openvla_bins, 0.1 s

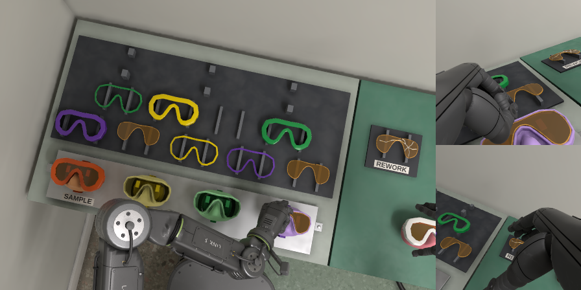R 420 178 843, -46 4 89, 18 -97 15, 81, tips 12 -9 104, 18 87 105, 3 88 106, -10 88 102, -23 85 88. L 183 175 1032, 52 1 85, -21 97 12, 0, tips 19 -39 69, 14 -43 106, 5 -36 64, -8 -33 58, -19 -33 51. Base. Camera 1146, 1 -14 -99

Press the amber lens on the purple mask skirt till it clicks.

128 128 128 128 128 128 255 128 128 128 128 128 128 128 128 128 128 128 128 128 128 128 128 129 133 128 128 128 0 128 128 128 128 128 128 128 128 128 128 128 128 128 128 128 128 128 128
